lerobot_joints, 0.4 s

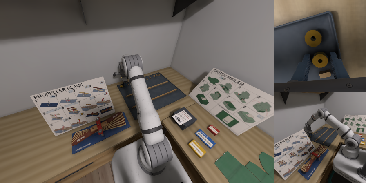R joints 5 51 74 0 56 -88, 716 -58 19, -1 0 -100, 99 -12 -1, 38. Torso joints 427. Base. Camera -2 117 660, 64 -28 -71, -40 -92 0
{"j1.pos": 5.1, "j2.pos": 50.7, "j3.pos": 74.0, "j4.pos": 0.0, "j5.pos": 55.6, "j6.pos": -87.9, "grip.pos": 35, "t1.pos": 427.0, "forward.pos": 0.0, "left.pos": 0.0, "turn_left.pos": 0.0}

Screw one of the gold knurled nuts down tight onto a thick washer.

{"j1.pos": 5.0, "j2.pos": 50.6, "j3.pos": 74.0, "j4.pos": 0.0, "j5.pos": 55.6, "j6.pos": -87.9, "grip.pos": 0, "t1.pos": 427.0, "forward.pos": 0.2, "left.pos": 0.0, "turn_left.pos": 0.0}
